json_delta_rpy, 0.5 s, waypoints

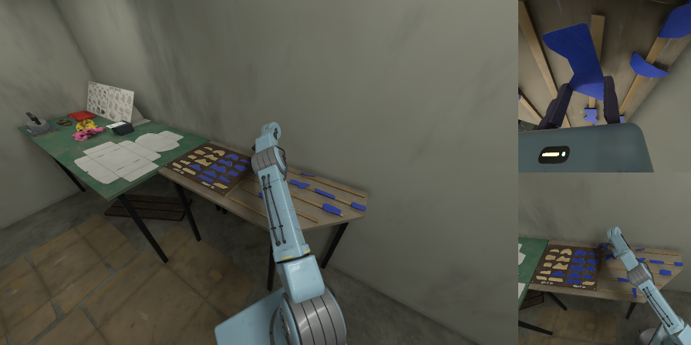R 704 -254 59, 0 1 -100, 80 -60 -1, 49. Head -26 38. Camera 18 147 619, 71 -35 -62, -44 -90 0

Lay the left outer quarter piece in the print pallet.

{"arm": {"position": {"x": -2.3, "y": 11.1, "z": 1.6}, "rotation": {"roll": 0.0, "pitch": -0.1, "yaw": 44.6}, "grip": 0.65}}
